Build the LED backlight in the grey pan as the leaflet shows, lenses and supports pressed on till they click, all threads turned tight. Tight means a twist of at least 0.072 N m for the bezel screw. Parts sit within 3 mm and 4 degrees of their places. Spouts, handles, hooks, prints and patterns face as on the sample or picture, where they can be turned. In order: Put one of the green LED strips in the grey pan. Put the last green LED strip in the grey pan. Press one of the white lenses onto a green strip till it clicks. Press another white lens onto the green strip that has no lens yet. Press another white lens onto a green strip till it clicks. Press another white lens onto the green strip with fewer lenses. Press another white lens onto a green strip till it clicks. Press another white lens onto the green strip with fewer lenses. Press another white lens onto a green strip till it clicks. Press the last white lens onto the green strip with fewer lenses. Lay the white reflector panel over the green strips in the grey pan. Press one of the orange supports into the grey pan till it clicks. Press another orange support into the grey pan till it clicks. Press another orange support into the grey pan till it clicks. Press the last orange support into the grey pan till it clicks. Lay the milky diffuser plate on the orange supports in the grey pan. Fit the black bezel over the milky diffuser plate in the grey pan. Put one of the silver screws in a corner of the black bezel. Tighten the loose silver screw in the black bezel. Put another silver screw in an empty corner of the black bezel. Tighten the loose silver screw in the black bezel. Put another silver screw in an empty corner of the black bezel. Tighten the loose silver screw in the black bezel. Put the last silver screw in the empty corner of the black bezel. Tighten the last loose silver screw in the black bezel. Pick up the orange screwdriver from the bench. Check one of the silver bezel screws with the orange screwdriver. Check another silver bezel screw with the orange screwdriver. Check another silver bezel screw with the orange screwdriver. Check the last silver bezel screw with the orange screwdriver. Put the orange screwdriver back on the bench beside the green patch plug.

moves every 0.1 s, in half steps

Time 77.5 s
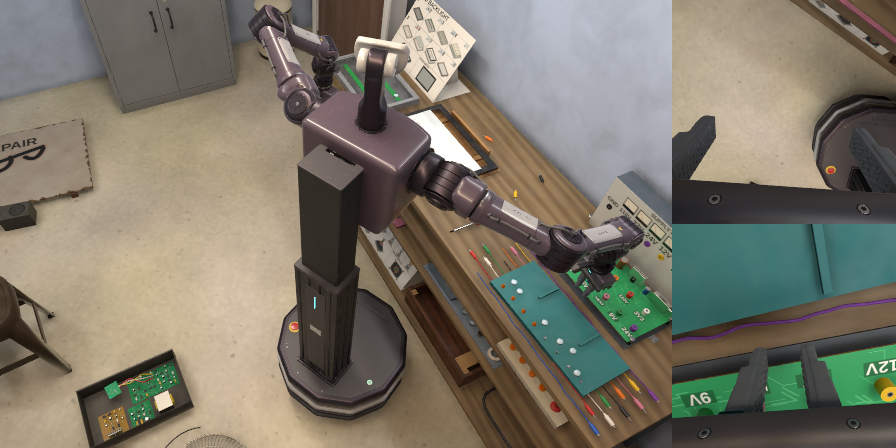C551 R694852461500600500471500596027e633754431 L497834648500600500577500436110e456717606

B481488452
B484489459
B486491466
B489493473
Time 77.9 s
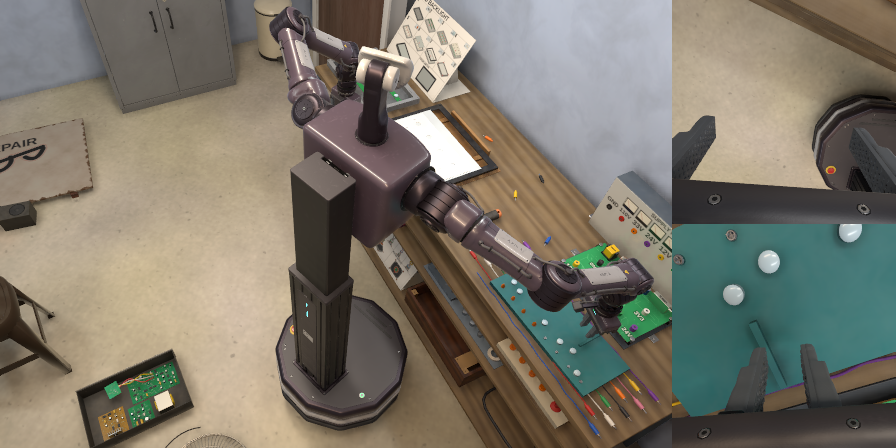C551 R688852429500600500484500599027e623754407 L517834640500600500568500427110e470717604

B492495480
B496497488
hold
hold
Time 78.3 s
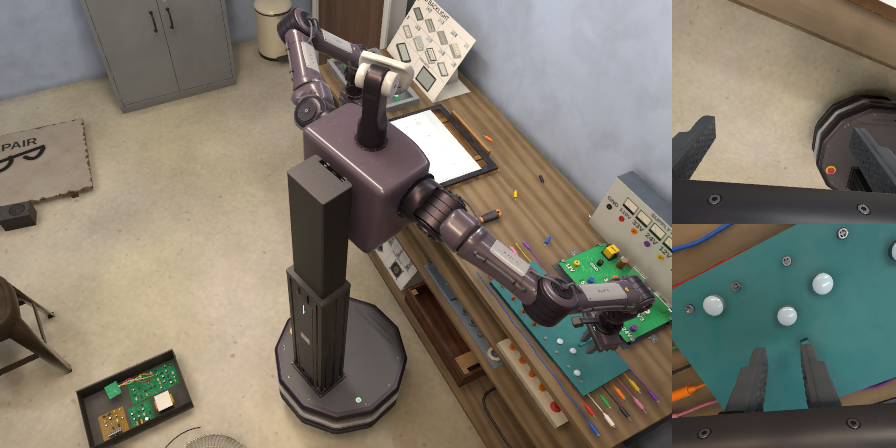C551 R685852419500600500488500599027e619754400 L522834637500600500565500424110e474717603

hold
hold
hold
R487500480500492500500
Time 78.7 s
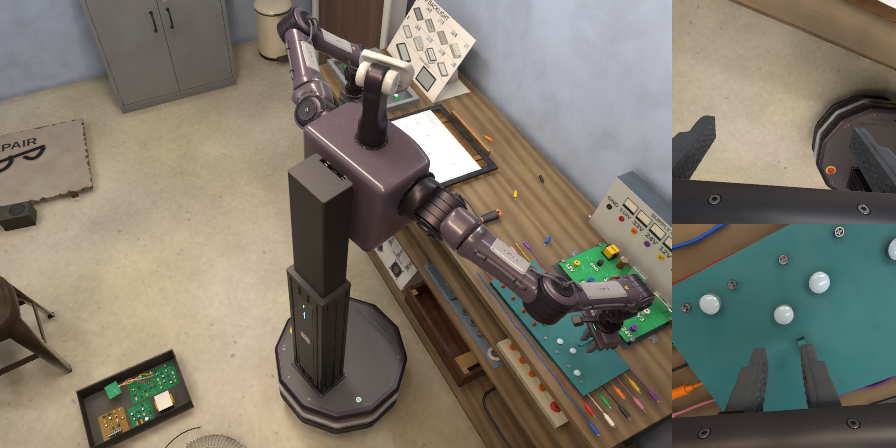C551 R685851420500600500488500599027e619754401 L522834637500600500565500424110e474716604

R477502457500484500500
R467502437500476500500
R462502428500470500500
R471506442502476499500
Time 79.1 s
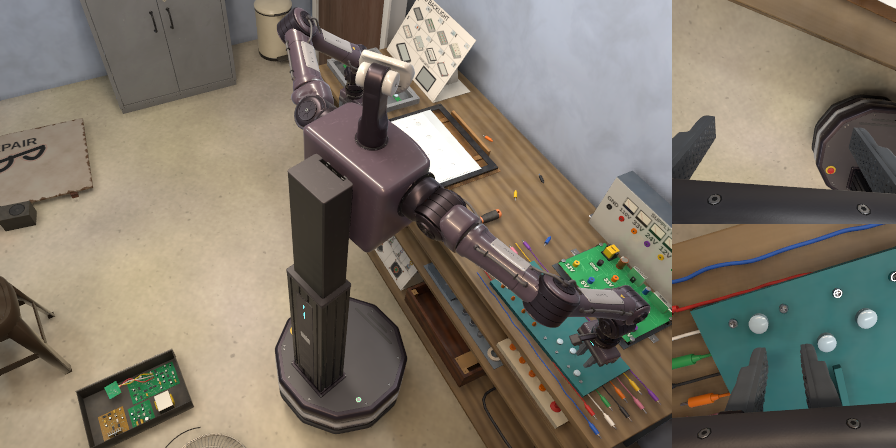C551 R679852407500600500471500596027e616745395 L522834637500600500565500424110e474716603

R479508463502480499500
R489504483500454500500
R496500495500422500500
R497498500500406500500
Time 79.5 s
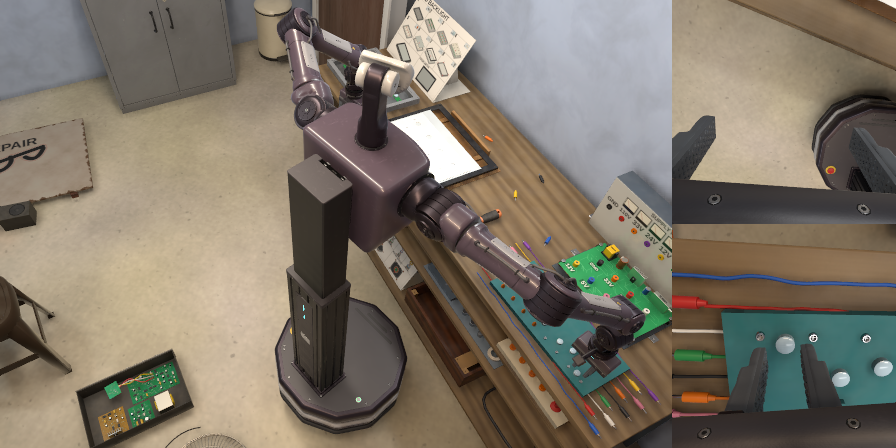C551 R676854403500600500438500579027e615742394 L522834637500600500565500424110e474717604

R497498500500402500500
R497498500499402498500
R497498500499408498500
R497498500500442500500
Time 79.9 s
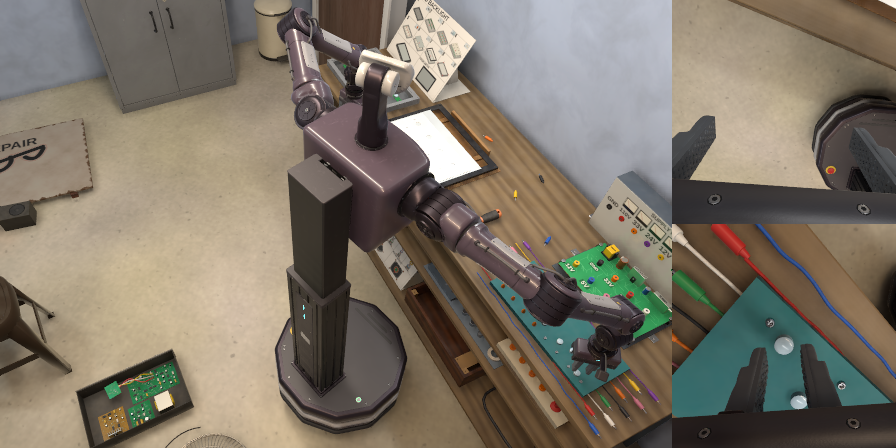C551 R676854402500600500402500518027e615742394 L522834637500600500565500424110e474716603

R497498500
hold
hold
R498514501
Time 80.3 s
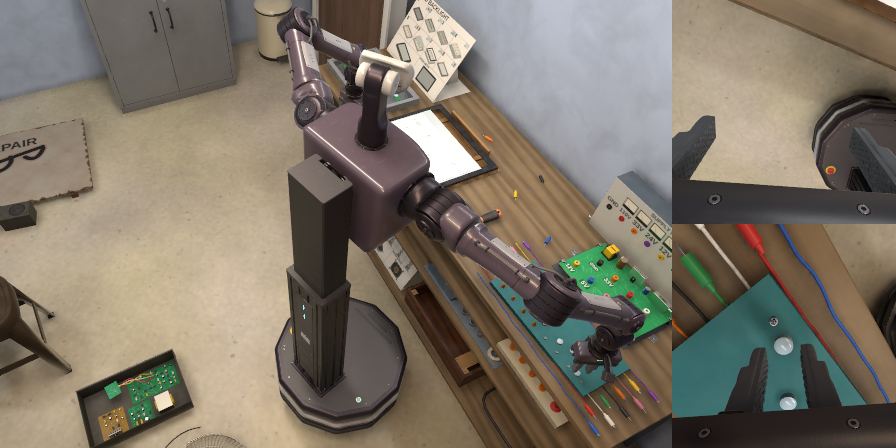C551 R676854403500600500400500509027e615742394 L522834637500600500565500424110e474717603

R498528501
R497530502
R498524501
R497512500
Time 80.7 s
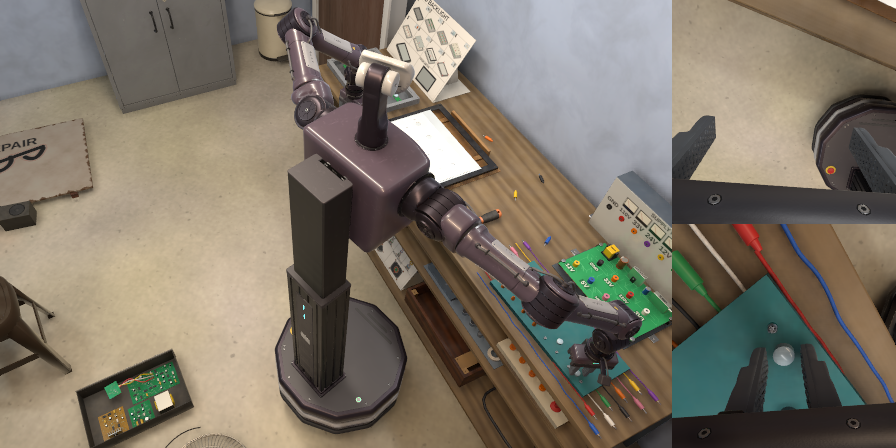C551 R677860403500600500400500509027e616747395 L522834637500600500565500424110e474716603

R497502500
hold
R497498500499500498482
hold
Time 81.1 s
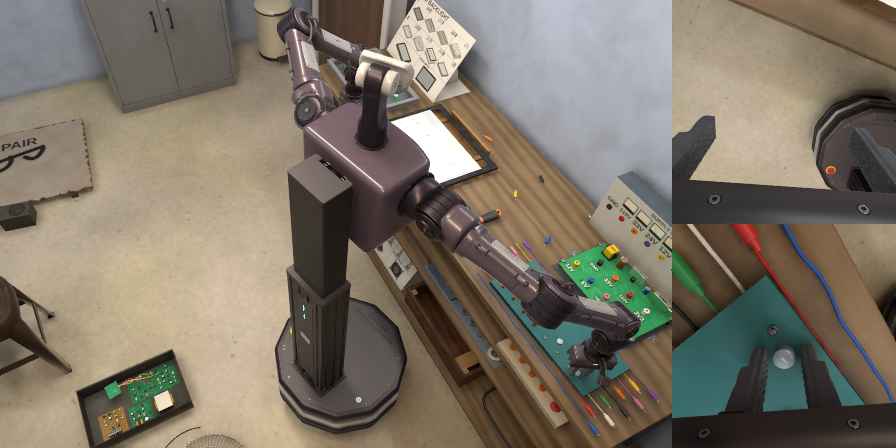C551 R677861403500600500400500509027e616748395 L522834637500600500565500424110e474716603

R497498500500500500500
hold
hold
hold
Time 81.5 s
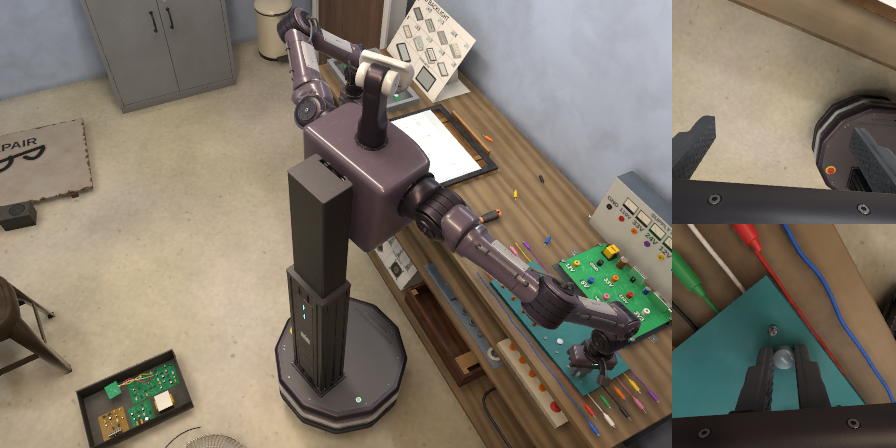C551 R677861403500600500400500509017e616748395 L522834637500600500565500424110e474716603

R497494500
R497482500
R494468499
R479458506
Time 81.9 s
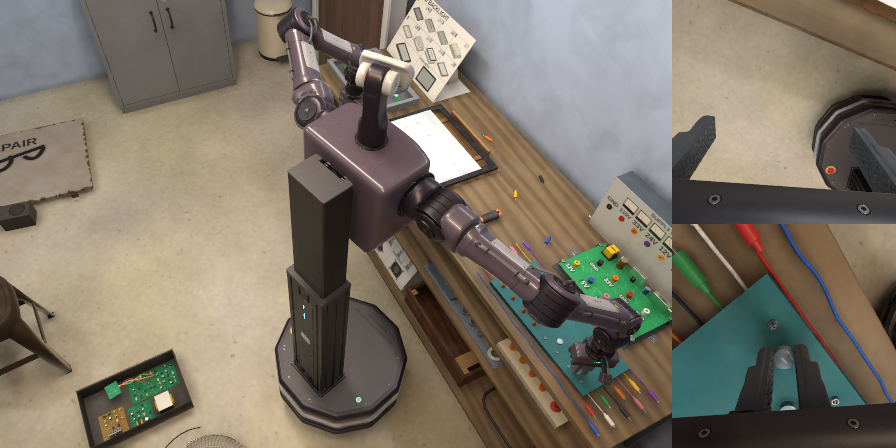C551 R676856403500600500400500509017e615745394 L522834637500600500565500424110e474716603

R459456516
R440470523
R431484525
R442494519
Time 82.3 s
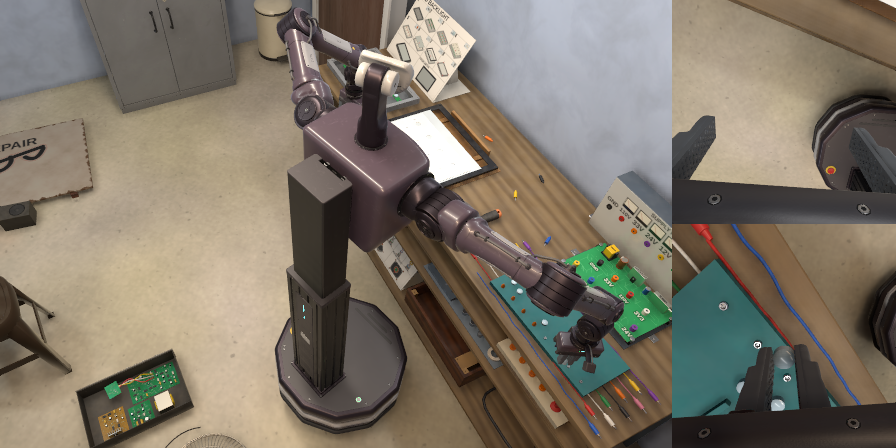C551 R664851408500600500400500509017e612729392 L522834637500600500565500424110e474716603

R461496512
R480498507
hold
hold
hold
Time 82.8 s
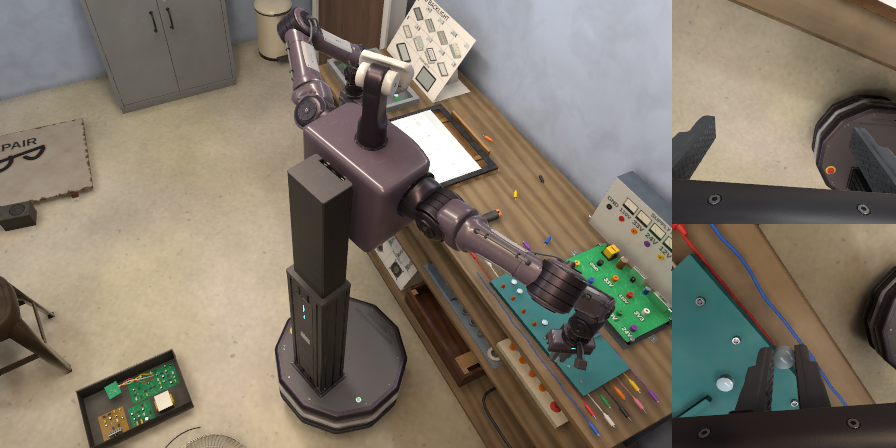C551 R660851409500600500400500509017e611726392 L522834637500600500565500424110e474717604

hold
B501501504
B503503510
B506504516
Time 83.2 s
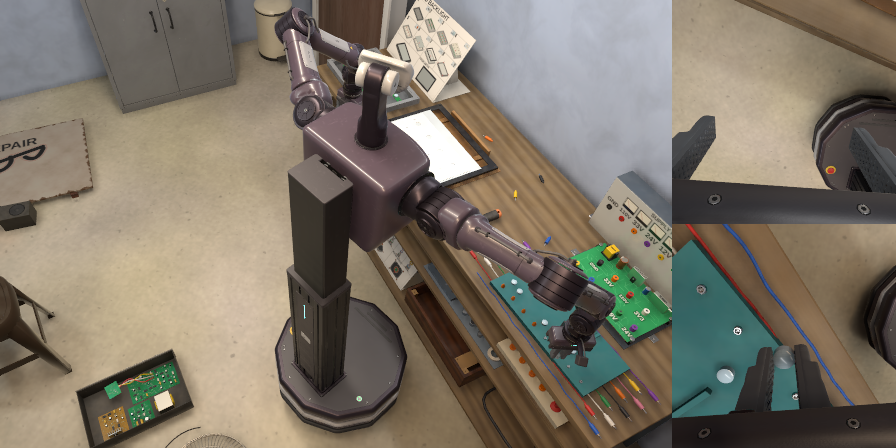C551 R662851413500600500400500507017e613726394 L519834638500600500567500425110e473716604

B509506523
B511508530
B512510536
B514511541
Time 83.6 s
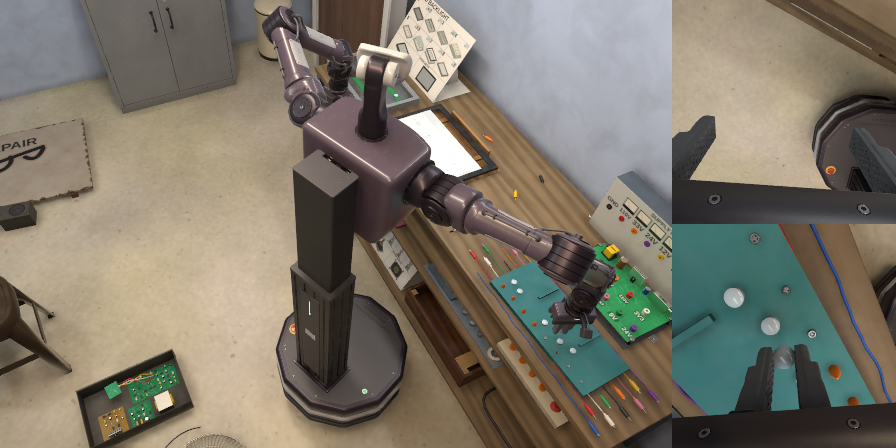C551 R669851434500600500400500498017e621726409 L505834644500600500573500432110e463717605

B516513547
B518515553
B519516559
B521517563
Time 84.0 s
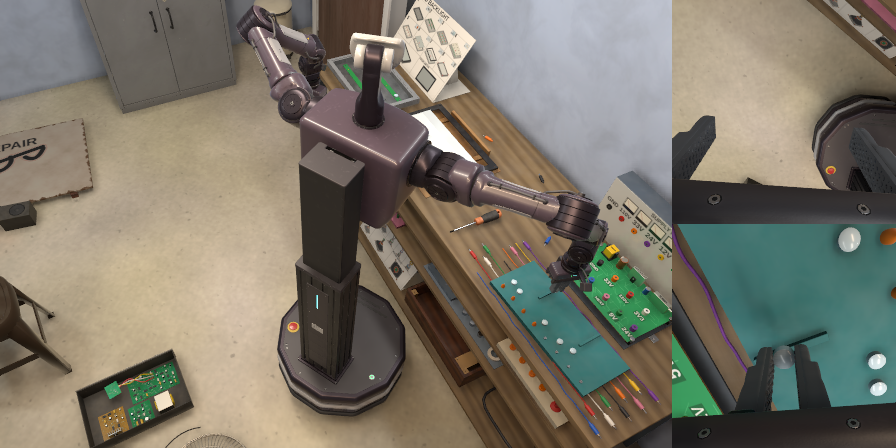C551 R676851472500600500402500481017e632726437 L479834651500600500584500446110e445717605

B523519567
B524520571
B524521574
B525522577
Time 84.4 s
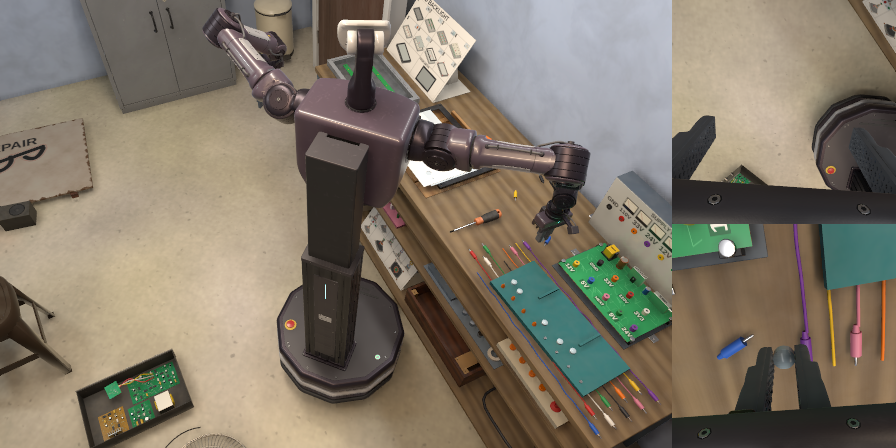C551 R675851521500600500409500460017e640726477 L444834653500600500594500465110e421717601

B526522579
B527523581
B527523582
B527524583
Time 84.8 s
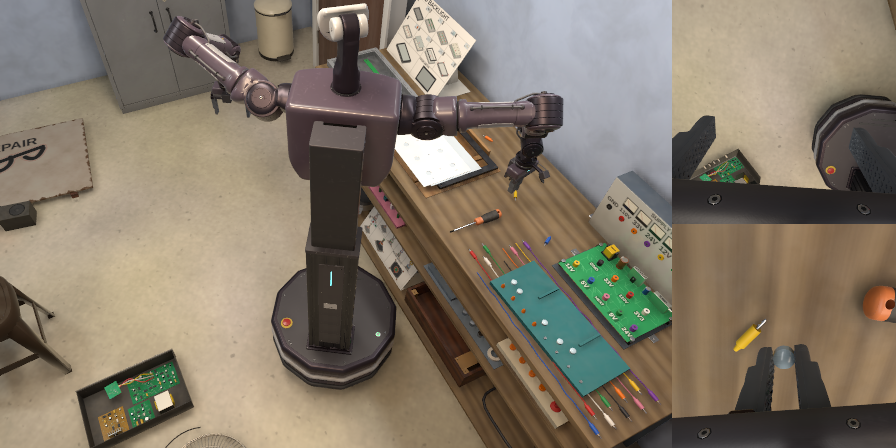C551 R661851576500600500421500438017e639726523 L404834646500600500599500490110e395717590

B527524584
B527523583
B527523582
B527523580
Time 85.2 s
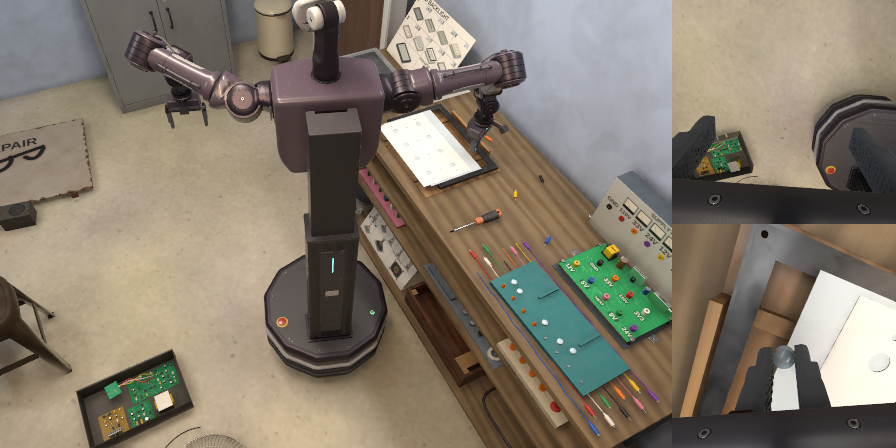C551 R633851626500600500440500420017e625726570 L367834628500600500599500515110e373717572

B526522578
B525521575
B524520572
B523519569
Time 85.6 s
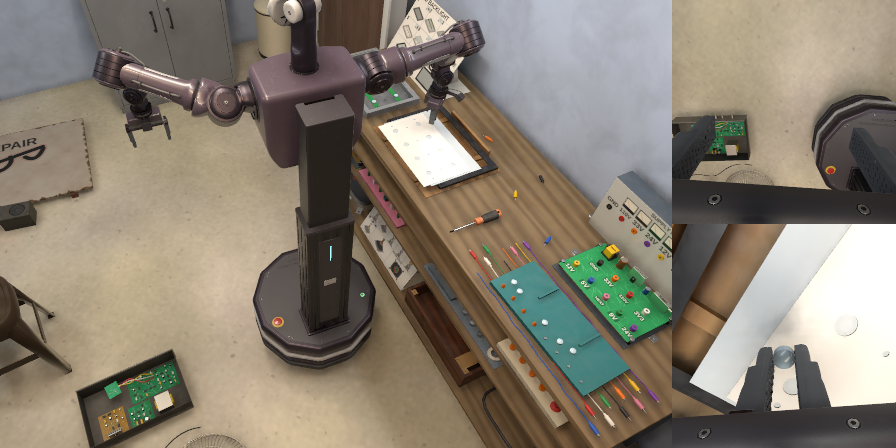C551 R598851664500600500459500409017e602726608 L339834606500600500593500537110e357716552

B521518565
B520517560
B519515555
B517513550
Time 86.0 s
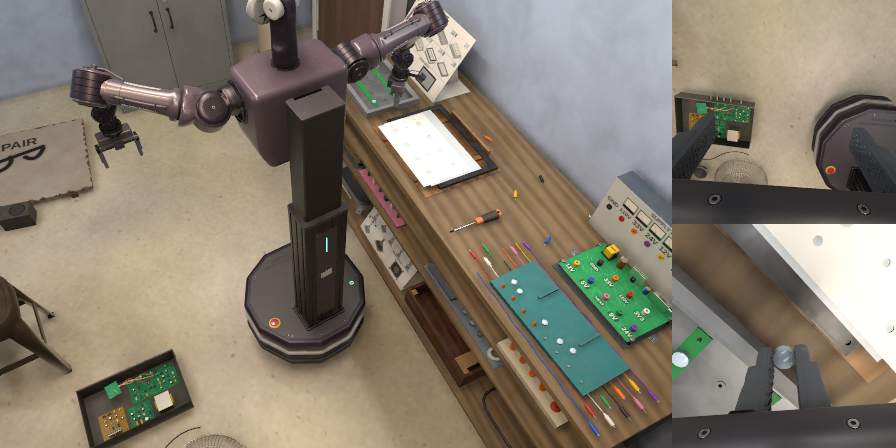C551 R565850687500600500477500403017e578726634 L320834583500600500584500554110e347716533

B515512545
B513511539
B511509532
B509507526
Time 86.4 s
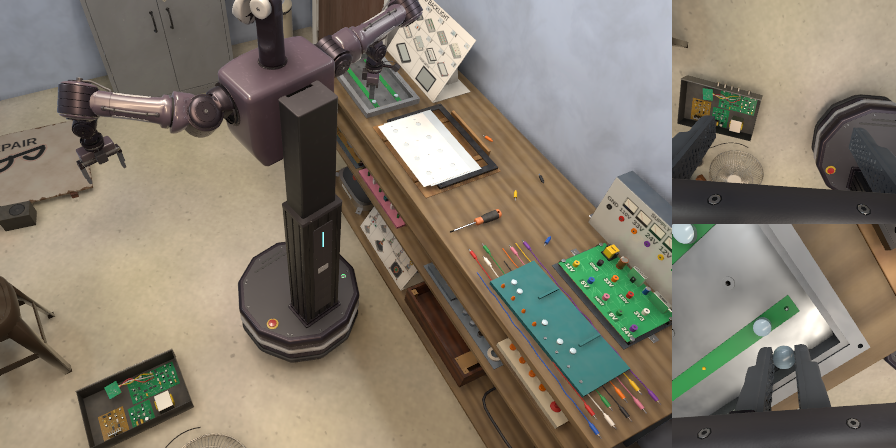C551 R542850699500600500488500401017e560726648 L311834567500600500578500563110e343717519

B507505519
B504503513
hold
hold
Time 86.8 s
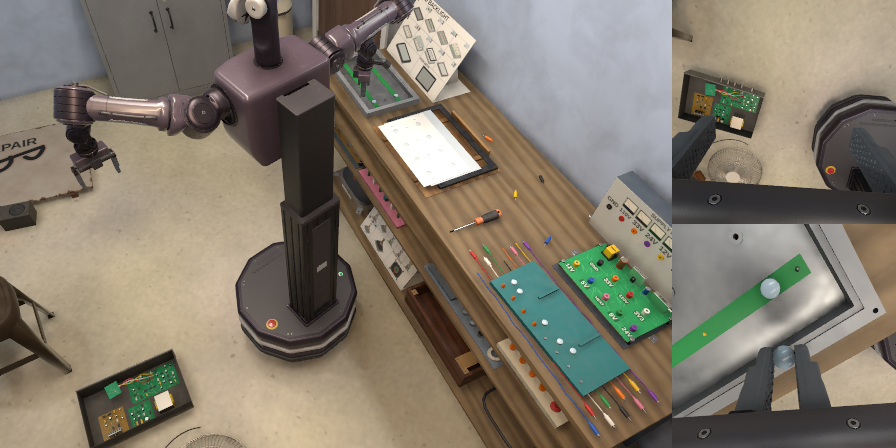C551 R536851701500600500491500400017e553726653 L308834563500600500576500565110e342717515

hold
hold
hold
R503500520500506500500
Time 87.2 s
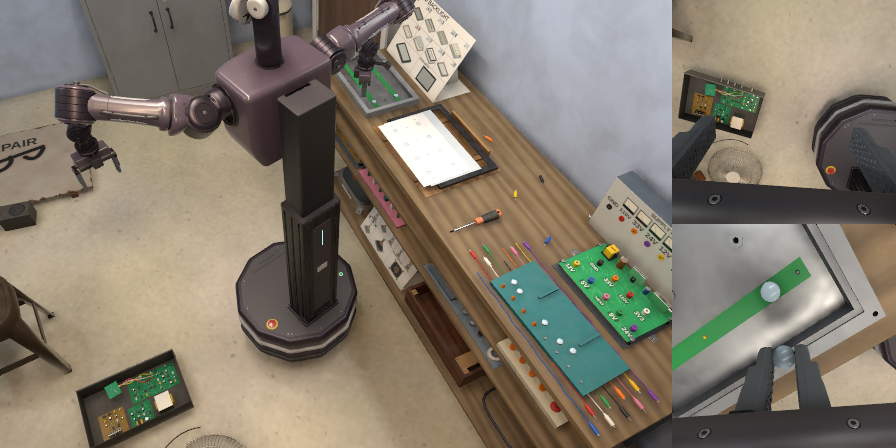C551 R536851702500600500490500400017e554726652 L309834563500600500576500565110e342717515

R507500545500512500500
R510504573500518500500
R514508587502524499500
R513514566500518500500
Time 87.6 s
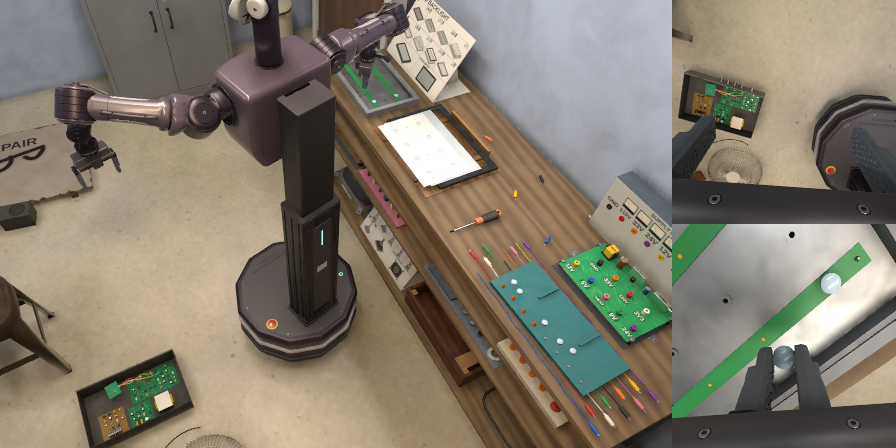C551 R539852718500600500476500403017e552740656 L309834563500600500576500565110e342717515

R508516537500508500500
R502508516
hold
hold
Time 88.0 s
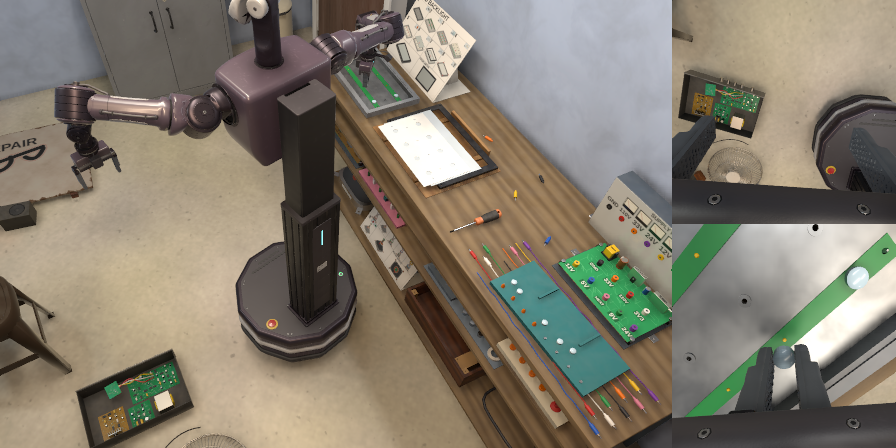C551 R539854722500600500474500403017e550748657 L309834563500600500576500565110e343716515

hold
R502518496
R504534495
R502532496
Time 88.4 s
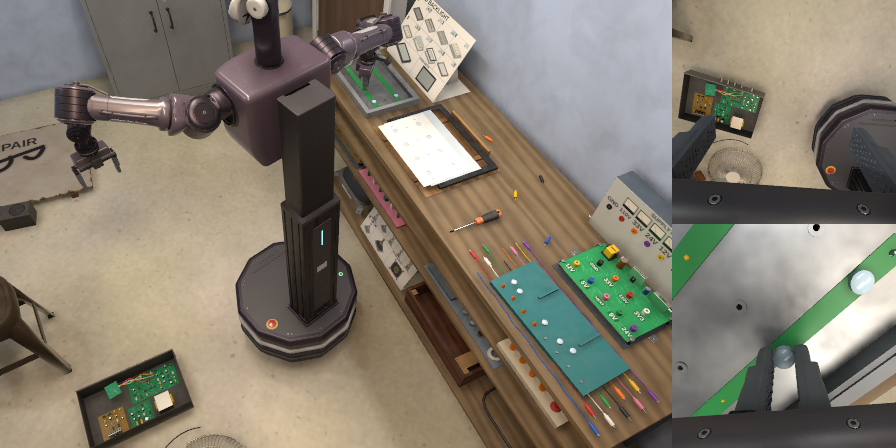C551 R540859721500600500474500403017e549751658 L309834563500600500576500565110e342717515

R502520499
R500512497
R500510497
R500510497
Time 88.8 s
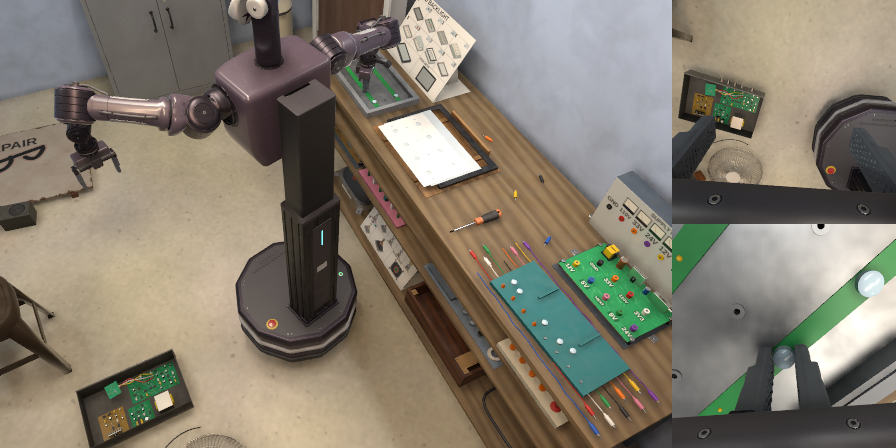C551 R540861721500600500474500403017e548754658 L309834563500600500576500565110e342716515

R500514497
R500514497
hold
hold
R500506497
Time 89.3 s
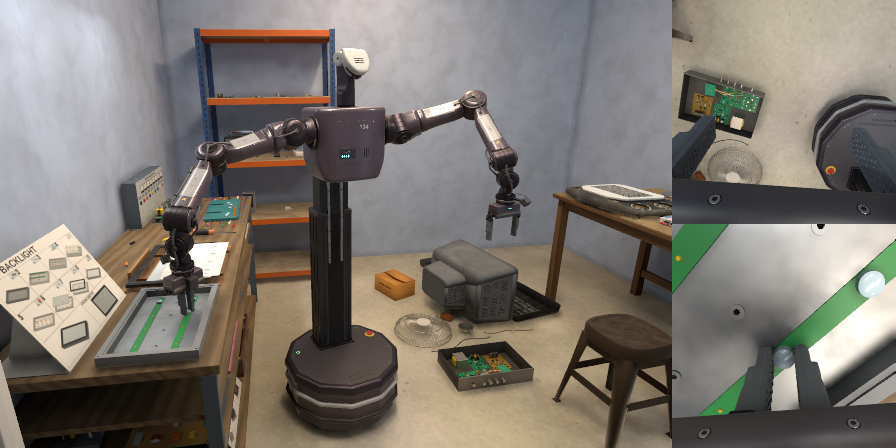C517 R384662546500600500553500585017e395555609 L652635630500600500408500460110e634517686

R500500503500500500510
hold
hold
hold
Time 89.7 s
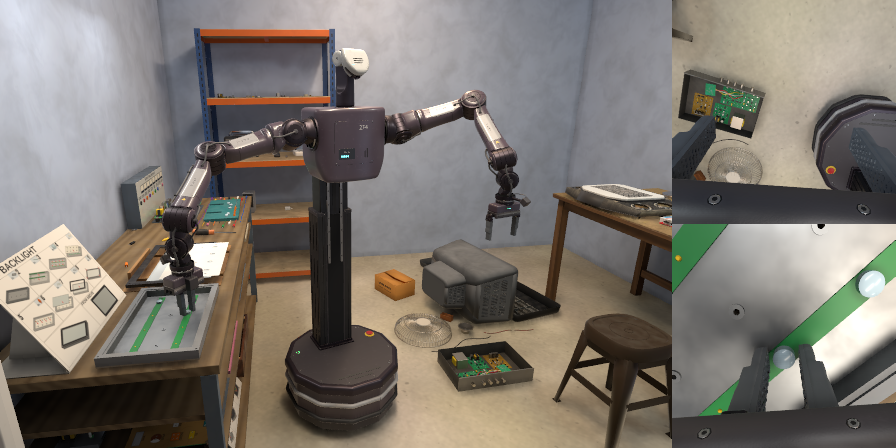C517 R384662546500600500553500585027e395554609 L652634630500600500408500460110e633517686

R500498503
hold
R500492503
R500474503
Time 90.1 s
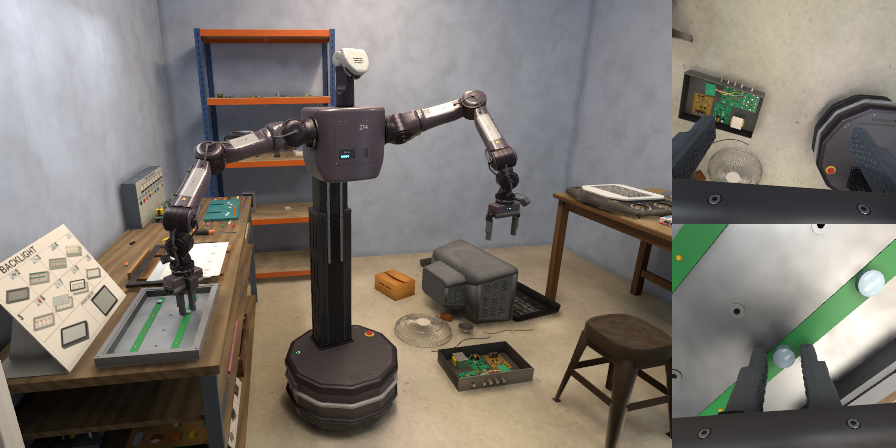C517 R384661546500600500553500585027e395554609 L652634630500600500408500460110e633517686

R500456503
R506454499500496500500
R509464494500494500500
R508480496
